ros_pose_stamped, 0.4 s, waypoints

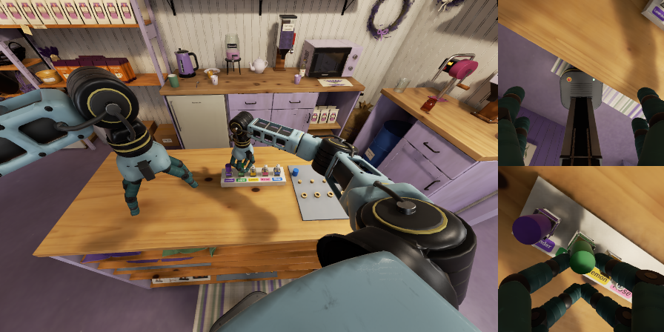R 539 -284 101, 0 0 -100, 6 -100 0, 19, tips 19 -16 130, 19 19 131, -19 5 130, -19 -5 130. L 409 8 313, 0 0 -100, 0 -100 0, 112, tips 19 66 131, 19 -66 131, -19 -66 131, -19 66 131. Head -33 47. Camera 112 -36 636, 57 -37 -73, -54 -84 0
right_pose: {position: {x: 0.5390, y: -0.2843, z: 0.1014}, orientation: {x: 1.000, y: 0.029, z: 0.001, w: 0.000}}
right_gripper: {position: 0.0192}
right_thumb: {thumb_x: 0.0186, thumb_y: -0.0162, thumb_z: 0.1301}
right_index: {index_x: 0.0186, index_y: 0.0192, index_z: 0.1306}
right_middle: {middle_x: -0.0186, middle_y: 0.0048, middle_z: 0.1299}
right_ring: {ring_x: -0.0186, ring_y: -0.0050, ring_z: 0.1297}
left_pose: {position: {x: 0.4088, y: 0.0082, z: 0.3129}, orientation: {x: -1.000, y: 0.000, z: -0.001, w: 0.000}}
left_gripper: {position: 0.1117}
left_thumb: {thumb_x: 0.0186, thumb_y: 0.0661, thumb_z: 0.1310}
left_index: {index_x: 0.0186, index_y: -0.0661, index_z: 0.1310}
left_middle: {middle_x: -0.0186, middle_y: -0.0661, middle_z: 0.1310}
left_ring: {ring_x: -0.0186, ring_y: 0.0661, ring_z: 0.1310}
head: {pan: -0.575, tilt: 0.821}

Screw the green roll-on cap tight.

right_pose: {position: {x: 0.5403, y: -0.2775, z: 0.1003}, orientation: {x: 0.988, y: -0.154, z: 0.001, w: 0.001}}
right_gripper: {position: 0.0047}
right_thumb: {thumb_x: 0.0188, thumb_y: 0.0030, thumb_z: 0.1220}
right_index: {index_x: 0.0186, index_y: -0.0112, index_z: 0.1147}
right_middle: {middle_x: -0.0186, middle_y: -0.0214, middle_z: 0.1115}
right_ring: {ring_x: -0.0186, ring_y: 0.0212, ring_z: 0.1114}
left_pose: {position: {x: 0.4090, y: 0.0079, z: 0.3128}, orientation: {x: -1.000, y: -0.001, z: -0.001, w: 0.001}}
